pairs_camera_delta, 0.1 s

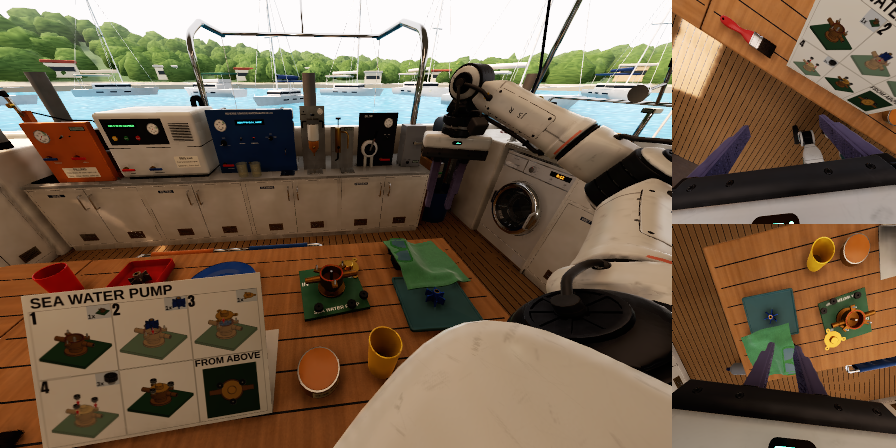R 261 -55 573, 0 84 54, -97 -14 22, 36. L -468 240 154, 0 84 54, 69 -39 61, 128. Base. Head -46 33. Camera 595, 0 -84 -54

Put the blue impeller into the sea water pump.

R: position x=+10 y=+27 z=+9 rotation rx=+0.0 ry=+0.0 rz=+0.1 | L: position x=+0 y=+0 z=+0 | base forward=+0 left=+0 turn_left=+0.0
